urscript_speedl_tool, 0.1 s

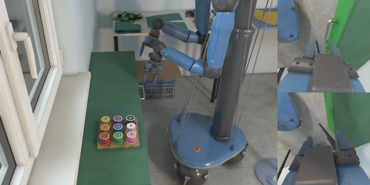R 54 866 1742, -27 96 -1, -96 -27 -6, 81. L 59 925 1521, -25 97 -1, -97 -25 -5, 50. Base. Camera 1682, 0 55 83, 100 0 0

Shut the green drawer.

speedl(in_tool([0.000, 0.000, 0.000, 0.00, 0.00, 0.00]), a=5) # right
rq_move(36) # right
speedl(in_tool([0.035, -0.020, -0.148, 0.00, 0.00, 0.00]), a=5) # left
rq_move(88) # left
set_base([0.000, 0.000, 0.00])
